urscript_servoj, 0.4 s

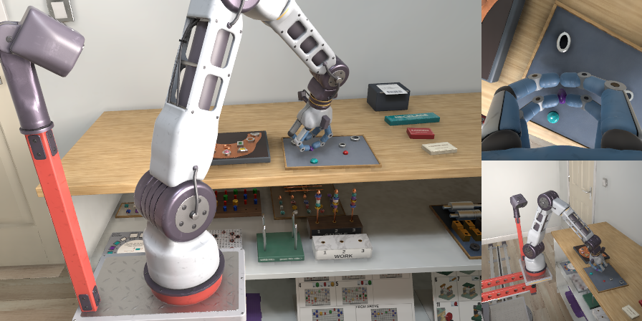R joints 50 17 115 27 46 -4, 700 -322 30, 30 15 -94, 43 -90 -1, 0, tips 18 -10 128, 18 6 127, -18 13 131, -18 -13 131. Torso joints 216. Base. Camera -352 -149 518, 89 2 -45, -1 -100 -5
servoj([0.8687, 0.3051, 2.0014, 0.4710, 0.8080, -0.0689])
rq_move(255)
set_thumb([0.018, -0.010, 0.128])
set_index([0.018, 0.006, 0.127])
set_middle([-0.018, 0.013, 0.131])
set_ring([-0.018, -0.013, 0.131])
set_torso([0.216])
set_base([0.000, 0.000, 0.0000])

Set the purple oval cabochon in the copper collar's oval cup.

servoj([0.6784, 0.1365, 2.1423, 0.4432, 0.7180, 0.2784])
rq_move(254)
set_index([0.018, 0.005, 0.127])
set_middle([-0.018, 0.004, 0.126])
set_ring([-0.018, -0.005, 0.126])
